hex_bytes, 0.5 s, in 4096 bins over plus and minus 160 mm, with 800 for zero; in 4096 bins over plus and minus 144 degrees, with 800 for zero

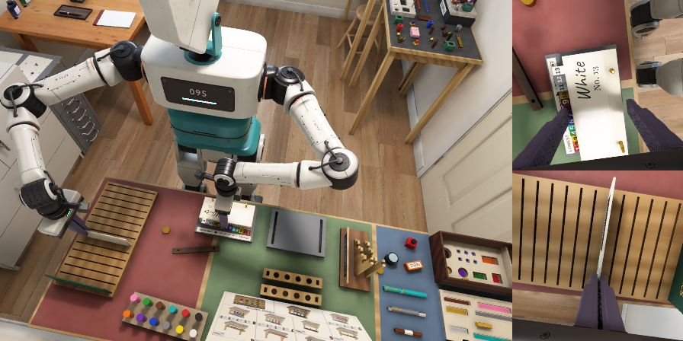R -501 956 344, 0 100 0, -21 0 -98, 2. L -46 969 433, -1 100 0, 17 0 99, 93. Base. Camera 1032, 5 85 53, 100 -5 0

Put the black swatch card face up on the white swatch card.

8008055C0800800800FFF8307E263780D80280E467800800800
